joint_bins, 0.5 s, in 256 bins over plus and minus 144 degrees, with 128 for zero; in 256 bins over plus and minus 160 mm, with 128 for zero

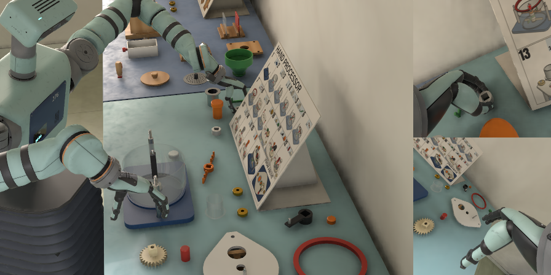R joints 100 99 -68 102 128 -76 25, 541 -347 231, 0 0 -100, 91 42 0, 81, tips 13 -10 103, 18 89 104, 3 89 105. L joints 54 104 -63 113 62 -42 111, 527 446 16, 22 -29 -93, -79 -62 1, 22, tips 13 -22 104, 20 -56 105, 5 -57 105. Torso joints 154. Base. Camera 1019 -1280 1082, -28 79 -55, 95 31 -4

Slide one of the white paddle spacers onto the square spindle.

128 128 128 128 128 128 128 255 128 128 128 128 128 128 128 128 128 130 131 130 129 135 126 124 23 128 128 128 128 128 128 128 128 128 128 128 128 128
